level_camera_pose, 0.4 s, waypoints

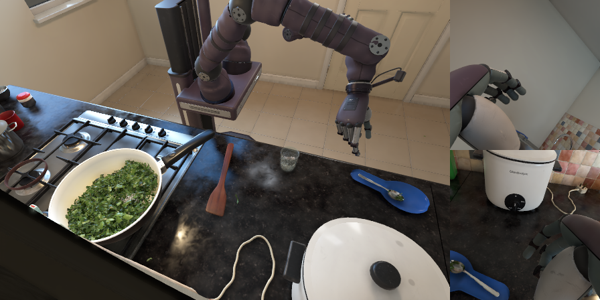R 374 538 489, 34 91 -24, -65 4 -76, 45, tips 15 -1 138, 15 84 139, 7 35 80, -9 32 70, -23 32 62. L 407 407 997, 9 -9 -99, -90 41 -12, 114, tips 15 24 137, 21 -109 141, 4 -109 141, -13 -110 136, -28 -111 118. Camera 1587, -5 74 67, 100 7 0
R594634372534591476435504424045t500500500i500500500m500500500r500500500l500500500 L602602499509491401410541488114t500500500i500500500m500500500r500500500l500500500

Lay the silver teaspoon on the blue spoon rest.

R587629380541586469435504424045t500501500i499500500m500500499 L602602499509491401410541487114
